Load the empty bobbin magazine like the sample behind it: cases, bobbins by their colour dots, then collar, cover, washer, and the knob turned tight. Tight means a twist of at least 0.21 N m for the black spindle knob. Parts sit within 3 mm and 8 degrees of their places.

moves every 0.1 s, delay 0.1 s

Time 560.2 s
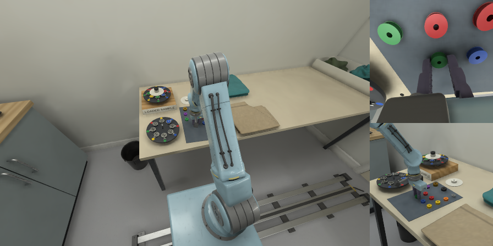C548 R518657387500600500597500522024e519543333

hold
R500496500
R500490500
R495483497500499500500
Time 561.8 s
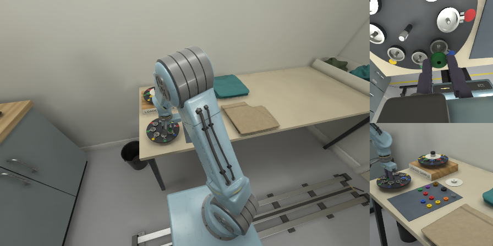C548 R475642361500600500596499530024e501533307

R483505490500498501500
R490504494
R496502497
hold
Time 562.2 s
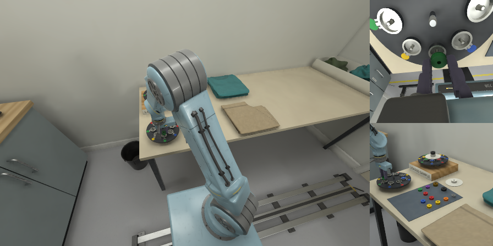C548 R470643358500600500595500531024e499533306

hold
hold
R500504500500500498500
R500507501
R500508500500500498500
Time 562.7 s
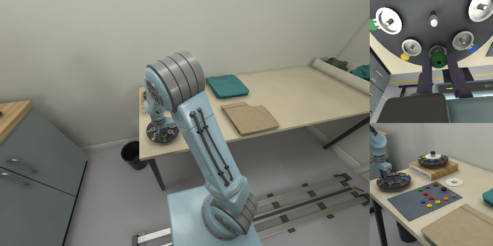C548 R470645358501600500595499531024e497534307

R501506500
R501505500
R501505500
R501503500
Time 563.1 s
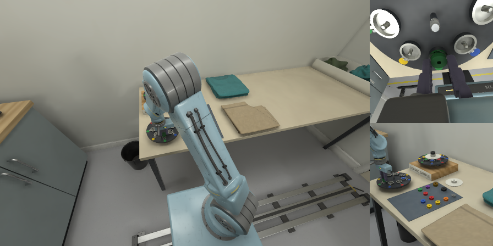C548 R470647358502600500595498531024e496535308

hold
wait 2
R501502500
R500503500500500500510
R500502500500500500504
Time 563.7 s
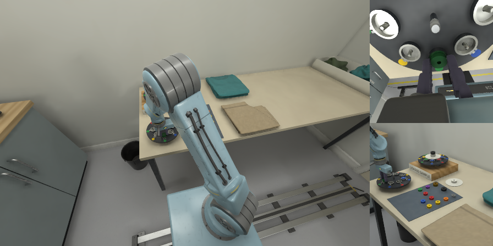C548 R470648358502600500595498531024e496536308

R501500500
R502495501
R505490503
R516488508
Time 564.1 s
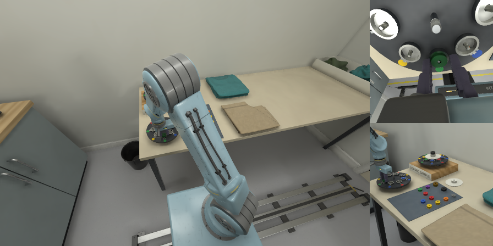C548 R470647358502600500595498531028e497535308

R528489514
R536492518
R540496521500500500503
R544497523
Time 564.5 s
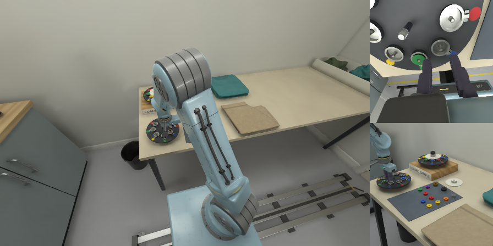C548 R482643364502600500595498531028e505533311

R544499523
R545501523
R544502523500500501500
R545503523
